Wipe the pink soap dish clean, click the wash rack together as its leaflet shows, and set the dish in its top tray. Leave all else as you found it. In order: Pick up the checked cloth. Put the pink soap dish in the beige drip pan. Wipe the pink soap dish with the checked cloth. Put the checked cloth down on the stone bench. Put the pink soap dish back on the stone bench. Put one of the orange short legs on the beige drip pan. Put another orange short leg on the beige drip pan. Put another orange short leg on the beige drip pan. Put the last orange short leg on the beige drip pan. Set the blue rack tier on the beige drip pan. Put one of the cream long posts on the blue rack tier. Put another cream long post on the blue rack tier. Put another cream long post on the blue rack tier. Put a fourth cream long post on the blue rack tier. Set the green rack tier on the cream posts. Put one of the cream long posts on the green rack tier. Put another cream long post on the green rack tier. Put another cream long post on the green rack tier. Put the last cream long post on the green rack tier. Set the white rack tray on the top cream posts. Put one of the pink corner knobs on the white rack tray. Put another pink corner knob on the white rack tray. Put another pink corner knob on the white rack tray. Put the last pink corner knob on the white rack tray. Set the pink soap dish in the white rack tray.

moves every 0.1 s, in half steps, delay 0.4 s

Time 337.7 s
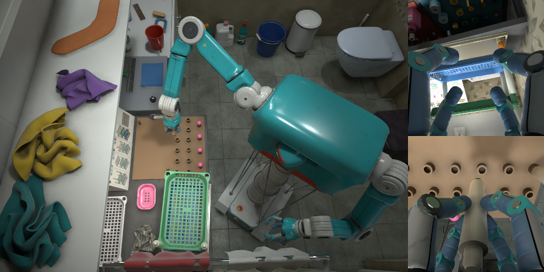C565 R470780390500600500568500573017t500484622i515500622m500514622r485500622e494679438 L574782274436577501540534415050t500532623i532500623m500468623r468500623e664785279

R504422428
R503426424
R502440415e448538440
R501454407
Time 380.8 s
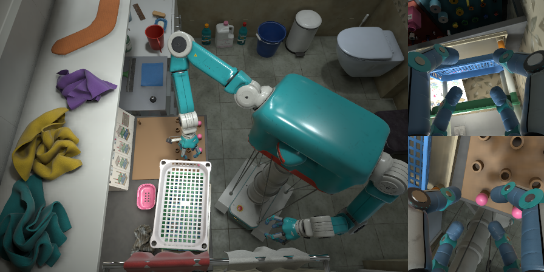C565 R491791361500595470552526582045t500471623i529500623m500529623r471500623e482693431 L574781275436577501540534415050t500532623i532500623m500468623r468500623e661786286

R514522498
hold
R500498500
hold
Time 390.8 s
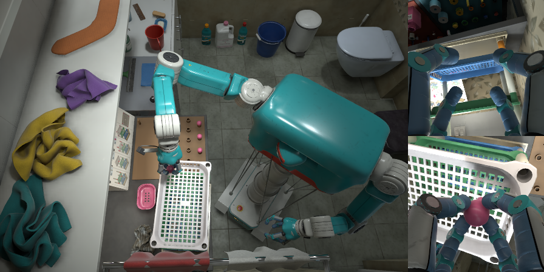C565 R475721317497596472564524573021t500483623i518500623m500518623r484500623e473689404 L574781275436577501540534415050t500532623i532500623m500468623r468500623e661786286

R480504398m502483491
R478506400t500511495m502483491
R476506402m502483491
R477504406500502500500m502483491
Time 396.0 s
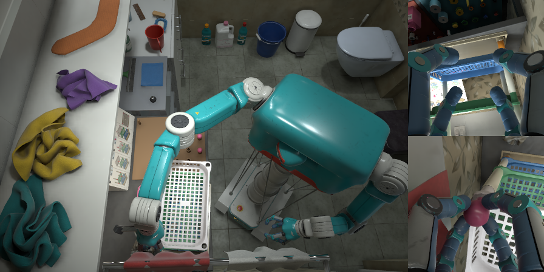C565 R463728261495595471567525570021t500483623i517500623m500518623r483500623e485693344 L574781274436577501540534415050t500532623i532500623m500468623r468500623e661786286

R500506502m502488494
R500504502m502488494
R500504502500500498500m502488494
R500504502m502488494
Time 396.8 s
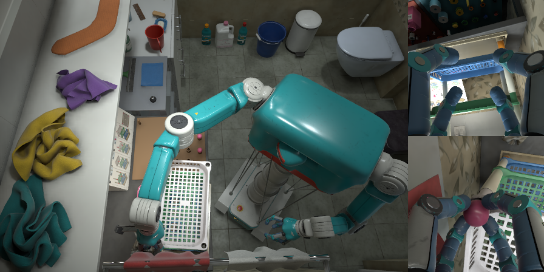C565 R463731261496596471567524570021t500483623i517500623m500518623r483500623e485695345 L574781274436577501540534415050t500532623i532500623m500468623r468500623e661786286

R500508500i483500491m502484492r516500492
Rt500511494m502484492
R500508502i483500492m502484492
R500508502502500498500m502484492
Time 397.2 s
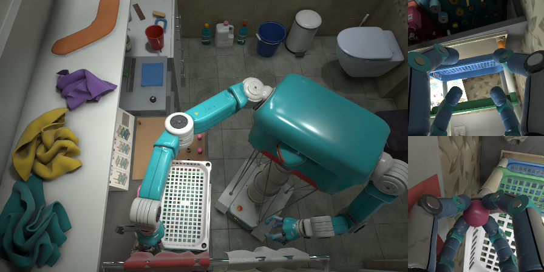C565 R463732261496595470567525570021t500483623i517500623m500518622r483500623e484695345 L574781274436577501540534415050t500532623i532500623m500468623r468500623e661786286

Rm502484493
R500498500500500500500m502484493
Rm502484493
Rm502484492
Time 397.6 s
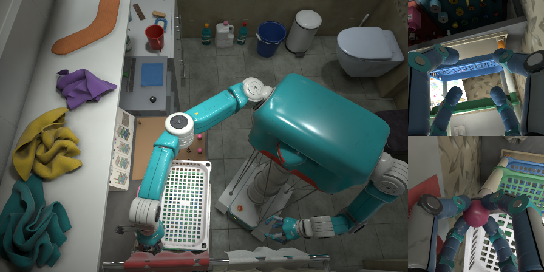C565 R463732261497595470567524570020t500484623i517500623m500517622r483500623e485696345 L574781275436577501540534415050t500532623i532500623m500468623r468500623e661786286

Rm502483492
Rm502483492
Rm502484492
R500498502499500504500m502484492
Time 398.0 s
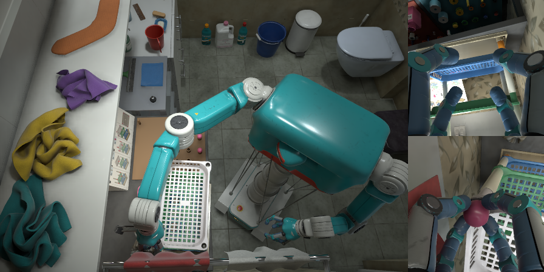C565 R463731261497595470567524570020t500484622i517500623m500518623r483500623e485695344 L574781274436577501540534415050t500532623i532500623m500468623r468500623e661786286

Rm502484492
R500506502499500504500m502484492
R500514502t500510495i485500492m502485493r514500493
R500518502t500511494i483500491m502484492r516500492
R498520500i483500492m502484493
Rm502484493
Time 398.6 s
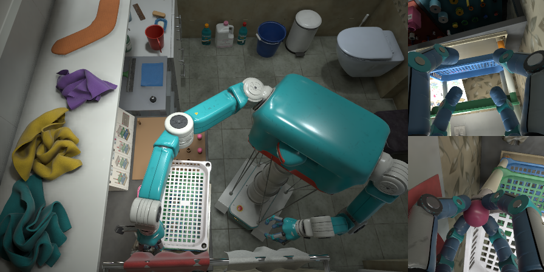C565 R463731261495595470567525570020t500484622i517500623m500518623r483500623e484695345 L574781274436577501540534415050t500532623i532500623m500468623r468500623e661786286

R498516500m502484493
R498506502m502484493
R498498502m502484493
R498496500m502484493
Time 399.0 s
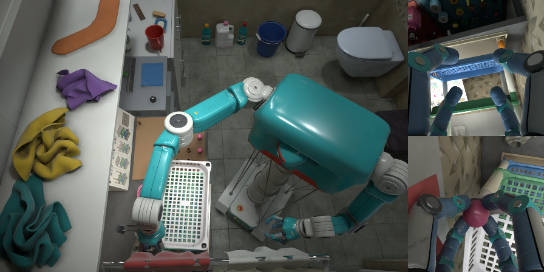C565 R463732261494595469567527570020t500483622i517500622m500517622r484500623e484696345 L574781275436577501540534415050t500532623i532500623m500468623r468500623e661786286

Ri483499492m502484493
R502498502500500500500i483499492m502484492r515499493
Rt500508497i488499495m502489495r510499496
Rt500507497i489499495m502490496r509499496
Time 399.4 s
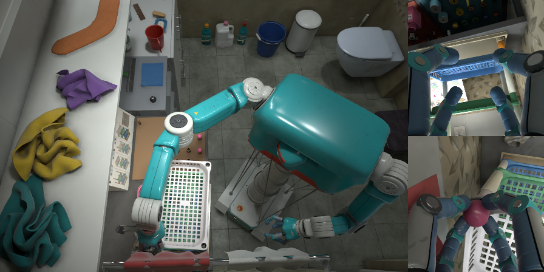C565 R463732261494595470567526570020t500483622i517500623m500517623r484500623e484696345 L574781274436577501540534415050t500532623i532500623m500468623r468500623e661786286

R500496502t500503499i495500499m501496499r504500499
Rt500500499i501500500m500501500r500500499
R500496500t500498500i502500500m500502500r499500500
Rt500497499i503500499m500503499r498500499
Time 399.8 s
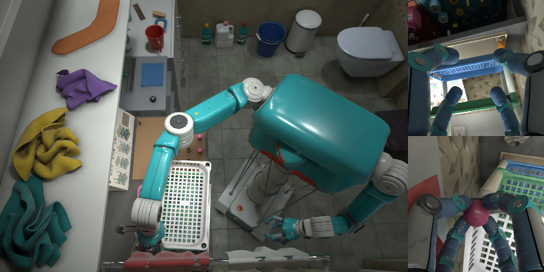C565 R463732261495595471567525570021t500483622i517500623m500518623r483500623e484695345 L574781274436577501540534415050t500532623i532500623m500468623r468500623e661786286

Rt500496500i504500500m500504500r497500500
Rt500490500i511500500m500510500r488500499
Rt500489501i512500500m500512500r487500500
R502496502m500509500r490500500
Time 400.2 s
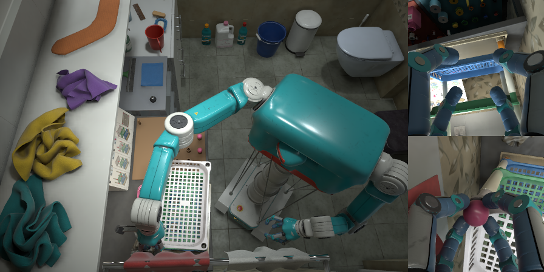C565 R463732261495595471567525570024t500482623i519500623m500519623r481500623e484695345 L574781274436577501540534415050t500532623i532500623m500468623r468500623e661786286

Rt500495500
Rt500499500i501500500m500501500r499500500
R501482504t500498500i502500500m500502500r498500500
R503458508t500498500
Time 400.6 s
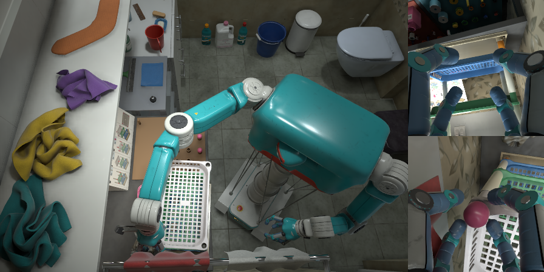C565 R462732261495595471567525570042t500472623i527500623m500528623r473500623e484695345 L574781274436577501540534415050t500532623i532500623m500468623r468500623e661786286

R512452532
R520466568
R525480595500498500500
R527484605
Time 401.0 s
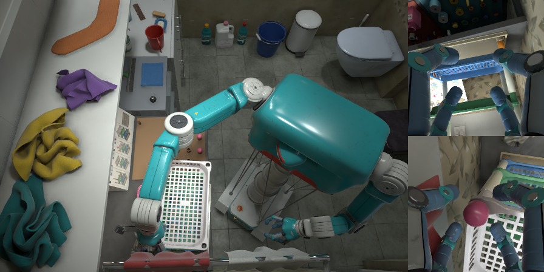C565 R463731261495595471567525570050t500468623i532500623m500532623r468500623e484695345 L574781274436577501540534415050t500532623i532500623m500468623r468500623e661786286

R531486606502498498500
R531488604
R525492605502498498500
R519494608502496498500
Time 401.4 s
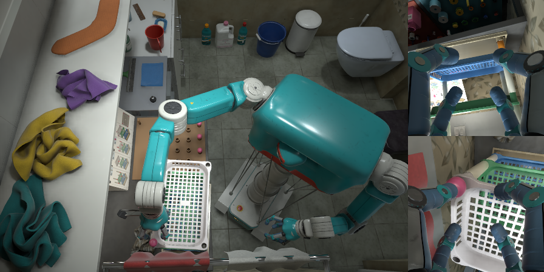C565 R466723274495595470566526570054t500466623i533500623m500534623r467500623e477692358 L574781274436577501540534415050t500532623i532500623m500468623r468500623e661786286

R517494608502496498500
R514496609502496498500
R512498609504496499500
R510498609504496499500
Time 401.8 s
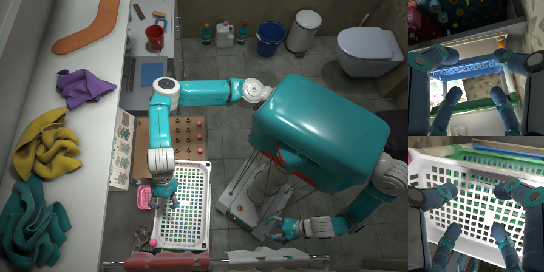C565 R473721296495596471566525571054t500466623i533500623m500534623r467500623e471691380 L574781274436577501540534415050t500532623i532500623m500468623r468500623e661786286

R511498607502496498500
R511498607502496498500
R510504609504496499500
R511514605505496497500
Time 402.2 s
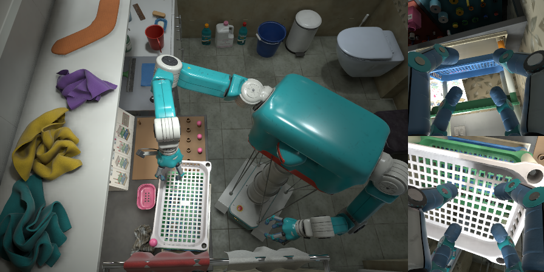C565 R476720320497596472564523573054t500466623i533500623m500534623r467500623e472689403 L574781274436577501540534415050t500532623i532500623m500468623r468500623e661786286

R511532594503496496500
R506556582502496498500e576474572
R503578561502494498500
R502594539502494498500
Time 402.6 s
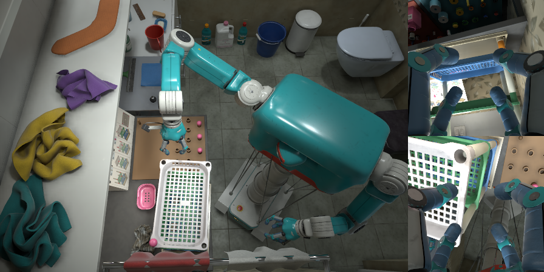C565 R478721344498597474562522575054t500466623i533500623m500534623r467500623e483683428 L574781274436577501540534415050t500532623i532500623m500468623r468500623e661786286

R500602526504496499500
R499602520504496499500
R501602518
R503604519502496500500
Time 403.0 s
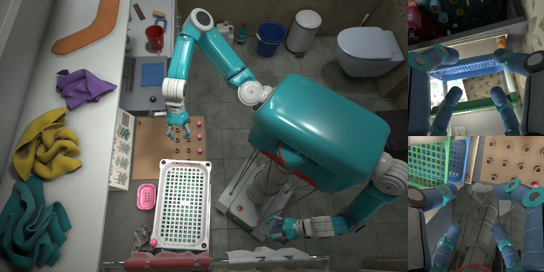C565 R480730360500597475560520577054t500466623i533500623m500534623r467500623e499677444 L574781275436577501540534415050t500532623i532500623m500468623r468500623e661786286

R509602520502496500500
R517600519
R525598520500498500500
R533598521
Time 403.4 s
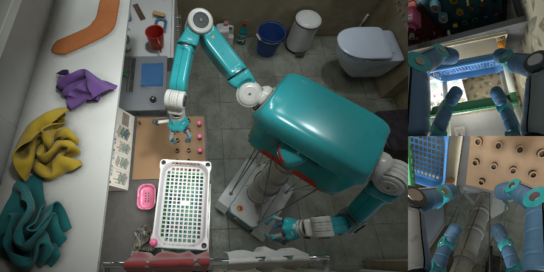C565 R480756366503597477558517580054t500466623i533500623m500534623r467500623e499677443 L574781274436577501540534415050t500532623i532500623m500468623r468500623e661786286

R540594520502498500500
R546590519
R550588519500498500500
R551586522
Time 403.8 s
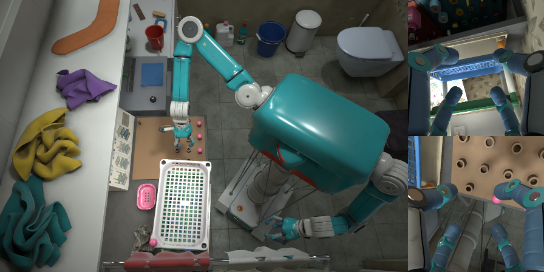C565 R484778371503598479556516581054t500466623i533500623m500534623r467500623e492681438 L574781274436577501540534415050t500532623i532500623m500468623r468500623e661786286

R544572518
R534554513
R523532509
R510512503
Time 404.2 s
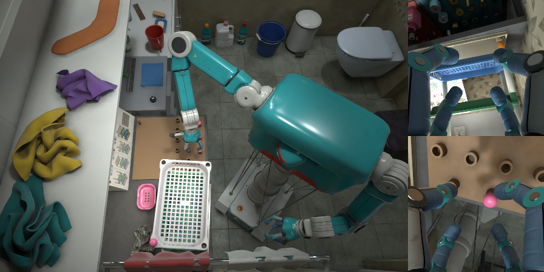C565 R494799375505598479555515582054t500466623i533500623m500534623r467500623e484692433 L574781274436577501540534415050t500532623i532500623m500468623r468500623e661786286

hold
hold
hold
hold
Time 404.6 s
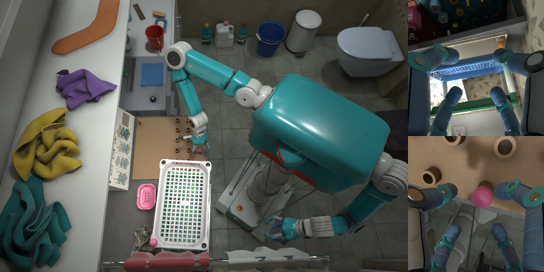C565 R502811379505598480554515583054t500466623i533500623m500534623r467500623e480704431 L574781274436577501540534415050t500532623i532500623m500468623r468500623e661786286

R500512500t500504500i496500500m500496500r504500500e494512487
R498528500t500512500i488500500m500488500r512500500
R498530500t500512500m500488500r512500500
R500526502t500512500i488500500m500488500r512500500
R502514500t500511500i488500500m500488500r512500500
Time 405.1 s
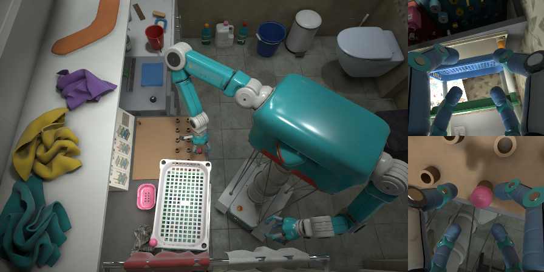C565 R503812379505598480554515583054t500466623i533500623m500534623r467500623e480704431 L574781275436577501540534415050t500532623i532500623m500468623r468500623e661786286

R500504500t500503499i495500498m500495498r505500498
R500498500t500507496i490500495m500490495r510500495
Rt500508495i488500494m500488494r511500494
Rt500507497i489500496m500489496r510500496
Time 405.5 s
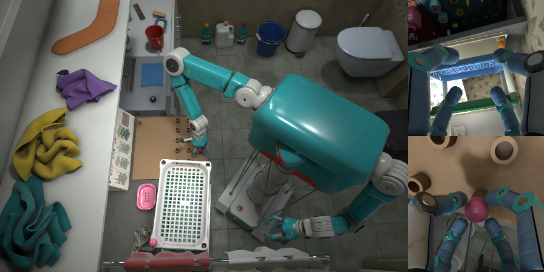C565 R502819379505598480554514583027t500480623i521500623m500521623r479500623e478709429 L574781274436577501540534415050t500532623i532500623m500468623r468500623e661786286

Rr509500496
Ri490500495m500490495
hold
hold
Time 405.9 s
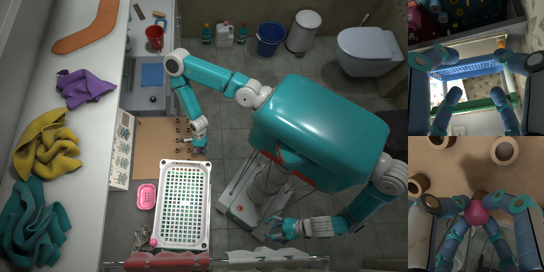C565 R502819379505598480554515583021t500483622i518500622m500518622r483500622e478710429 L574781274436577501540534415050t500532623i532500623m500468623r468500623e661786286

hold
R500472500
R496444499
R477422495500502500500
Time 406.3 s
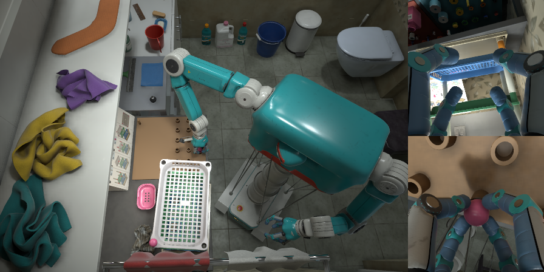C565 R502819379505598480554515583021t500483622i518500622m500518622r483500622e478710429 L574781274436577501540534415050t500532623i532500623m500468623r468500623e661786286

R457412490
R443408486502504500500
R442410483
R448406480500504498500
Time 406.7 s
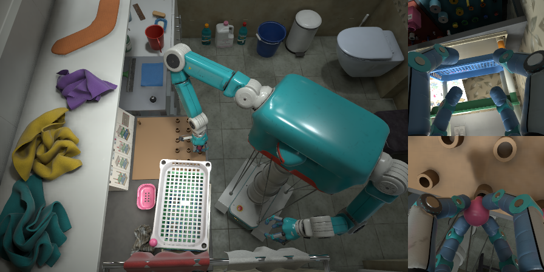C565 R501811378505598480555515583021t500483622i518500622m500518622r483500622e479705430 L574781274436577501540534415050t500532623i532500623m500468623r468500623e661786286

R456400482500506498500
R468396481500506498500
R479392481500508500500
R490390482500508500500
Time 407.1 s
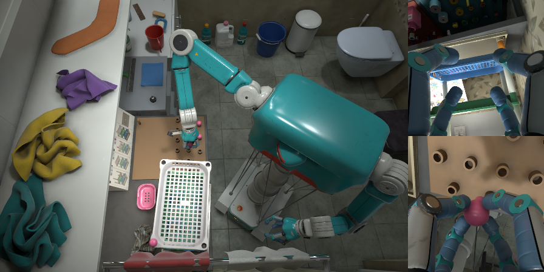C565 R490794375503598480556515581021t500483622i518500622m500518622r483500622e486689435 L574781274436577501540534415050t500532623i532500623m500468623r468500623e661786286

R498390484500508500500t500508496i487500494m501488494r511500495
R503392482500508498500t500510495i486499493m501486493r513499494e523492520
R503390482500508498500i485499493m501485493
R501390482498508500500
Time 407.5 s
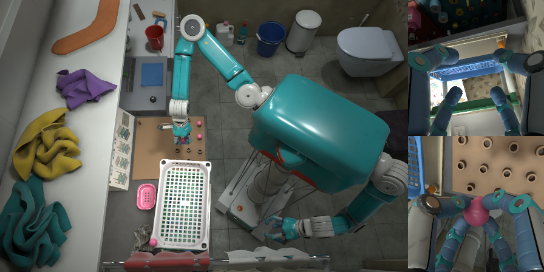C565 R482769370502598480561515578021t500483622i518500622m500518622r483500622e494680440 L574781274436577501540534415050t500532623i532500623m500468623r468500623e661786286

R503392478500508500500m501485493
R509398467500508500500m501486493
R513408449500510500500
R521430428500512500500
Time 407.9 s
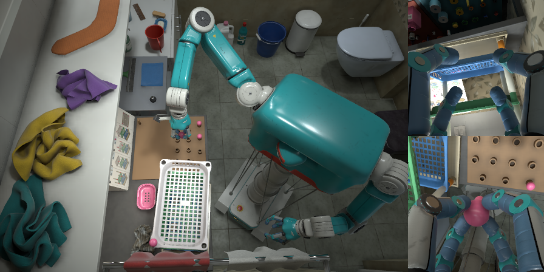C565 R482745366502598479566515574020t500484622i517500622m500518622r483500622e500677444 L574781275436577501540534415050t500532623i532500623m500468623r468500623e661786286

R527456409500514500500
R531478399498514500500t500508496i488499494m501488494r511499495
R533492396498514500500t500506497i490499496m501490496r508499497e427530374
R535498396500514500500i490499496m501490496r508499497e444522369
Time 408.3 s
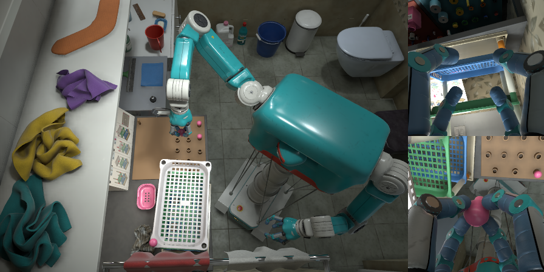C565 R484724356500598479571515569020t500484622i517500622m500518622r483500622e495678440 L574781275436577501540534415050t500532623i532500623m500468623r468500623e661786286

R537498396500514500500i490499496m501490496r508499497
R536498394498514500500i490499495m501490495r509499496
R533498396498514500500
R533500396498512500500
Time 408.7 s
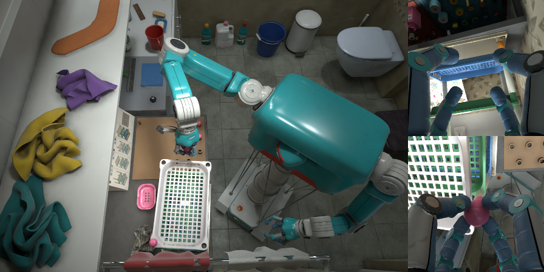C565 R490721337498598479577515563021t500483622i517500622m500518622r483500622e477686417 L574781274436577501540534415050t500532623i532500623m500468623r468500623e661786286

R531500395498510500500
R527500395500510500500
R523502394500508500500t500508496i487499494m501488494r511499495
R518504393t500509495i486499493m501486493r513499494
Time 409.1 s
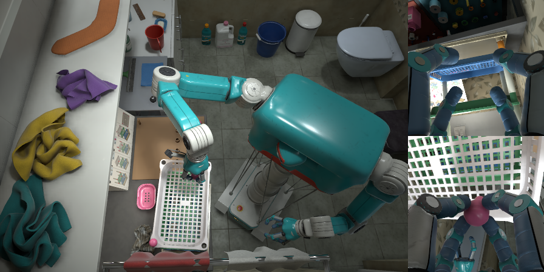C565 R498721311496598480583514553021t500483622i518500622m500518622r483500622e471689388 L574781274436577501540534415050t500532623i532500623m500468623r468500623e661786286

R514506393498502500500t500510495i485499492m501485493r513499493
R511506395i485499493m501485493r513499494
R510504400498502502500i485499493m501485493r513499494
R510502421498502502500i485499493m501485493r513499494
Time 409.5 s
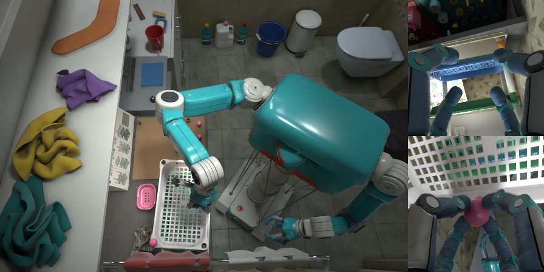C565 R502722290495598481587514548021t500483622i518500622m500518622r483500622e476689363 L574781274436577501540534415050t500532623i532500623m500468623r468500623e661786286

R506502442
R502500472t500508496i488499494m501488494r510499495
R501498494t500506498i490499496m501490496r508499497
Ri490499496m501490496r508499497
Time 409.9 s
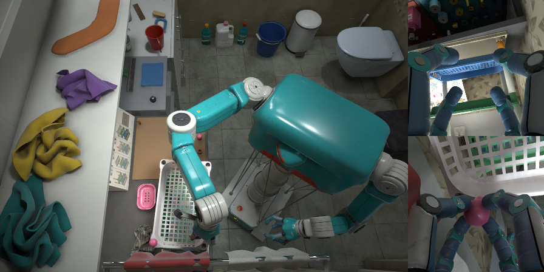C565 R505724267494598481587514547020t500484622i517500622m500518622r484500622e487690343 L574781274436577501540534415050t500532623i532500623m500468623r468500623e661786286

Ri490499496m501490496r508499497
Rt500507497i490499495m501490496r509499496
R498502500i490499495m501490495r509499496
R494508499i490499495m501490495r509499496
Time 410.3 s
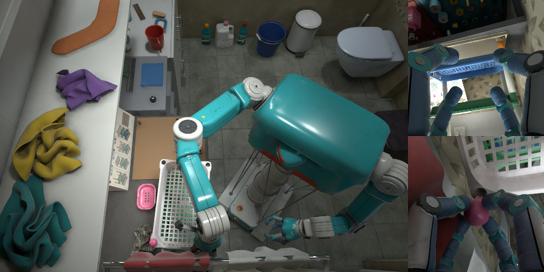C565 R505725259494598480587515546021t500483622i518500622m500518622r483500622e492690337 L574781274436577501540534415050t500532623i532500623m500468623r468500623e661786286

R496514499i490499495m501490495r509499496
R500514500i490499496m501490496r509499497
R502510502i490499496m501490496r509499496
R502506502i490499496m501490496r509499496
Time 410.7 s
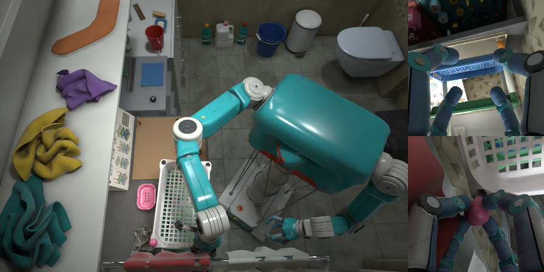C565 R505725259494598480587515546021t500483623i518500622m500518622r483500623e492690337 L574781274436577501540534415050t500532623i532500623m500468623r468500623e661786286

R502502502i490499495m501490496r508499496
Ri489499495m501490496r508499496
Ri489499495m501490495r508499496
Ri490499495m501490495r508499496
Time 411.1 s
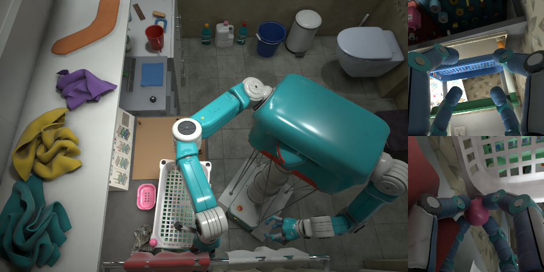C565 R504729259494598480587515546021t500483623i518500622m500518622r483500623e491692337 L574781274436577501540534415050t500532623i532500623m500468623r468500623e661786286

R500498502i490499495m501490495r508499496
R500506502i490499496m501490496r508499497
R502516500i490499496m501490496r508499497
R502520500i490499496m501490496r508499497
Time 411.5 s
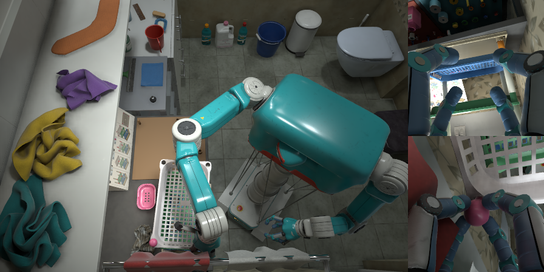C565 R504729259494598480587515546021t500483623i518500622m500518622r483500622e491692338 L574781274436577501540534415050t500532623i532500623m500468623r468500623e661786286

R502520502i490499495m502490495r508499496
R500522502t500508496i488499494m502489495r510499495
R500524500502502498500t500509495i488499494m502488494r512499494
Rt500510494i487499494m502487494r514499493
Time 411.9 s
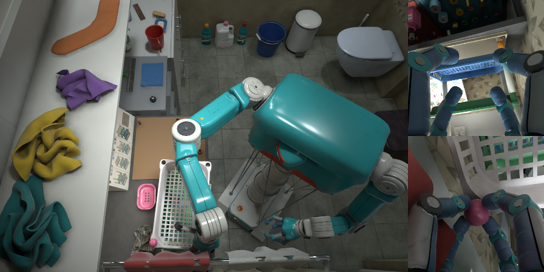C565 R504731259494598480587515546021t500483623i517500622m500518622r483500622e491693338 L574781274436577501540534415050t500532623i532500623m500468623r468500623e661786286

R498518500i487499495m501487495r514499494
R498508502t500510495i486500494m500486494r514500493
R500498502t500510496
R500498500
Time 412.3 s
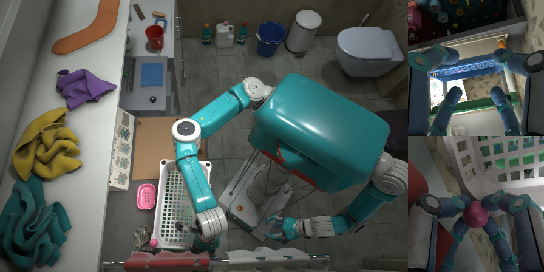C565 R505732259494598479588515545020t500483622i517500621m500517621r483500622e490694338 L574781275436577501540534415050t500532623i532500623m500468623r468500623e661786286

hold
hold
R500498502t500505498i493500497m500492497r507500497
R500494502t500500499i499500500m500499500r501500500
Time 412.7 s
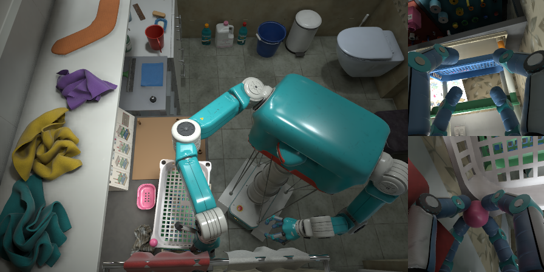C565 R505732259494598480588515546020t500483622i517500621m500517621r483500622e490694338 L574781274436577501540534415050t500532623i532500623m500468623r468500623e661786286

Rt500499500i501500500m500501500r499500500
Rt500498500i503500500m500503500r498500500
Rt500497500i504500500m500504500r497500500
Rt500491500i509500500m500509500r492500500
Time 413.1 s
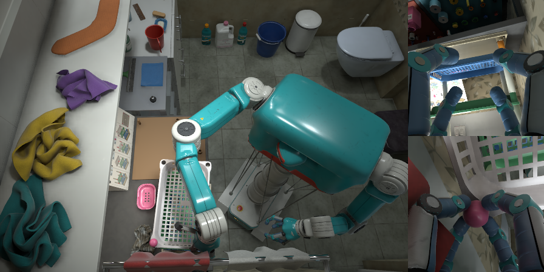C565 R504732259494598480588514546021t500483623i517500622m500517622r482500622e491694338 L574781274436577501540534415050t500532623i532500623m500468623r468500623e661786286

Rt500488500i511500501m500511501r489500500
Rr490500500
Ri506500501m500506501
hold
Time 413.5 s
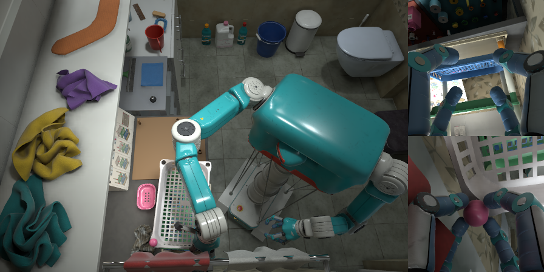C565 R504732259494598480588514546026t500481623i520500622m500520622r480500623e491693338 L574781274436577501540534415050t500532623i532500623m500468623r468500623e661786286

R501480508t500497500i504500500m500503500r497500500
R499458518500498500500i503500500
R495456548500494500500m500502500
R488470581500490502500
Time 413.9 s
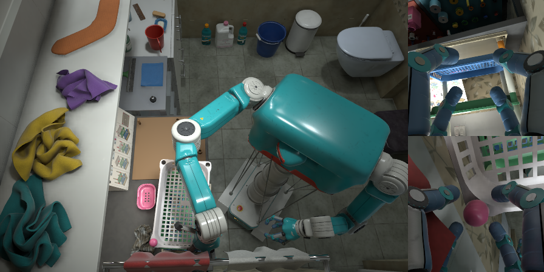C565 R504732259494598480588514545048t500469623i530500623m500531623r469500623e491693338 L574781274436577501540534415050t500532623i532500623m500468623r468500623e661786286

R481480602500488500500
R480482608500486500500
R482486609502484500500
R482488607502482500500
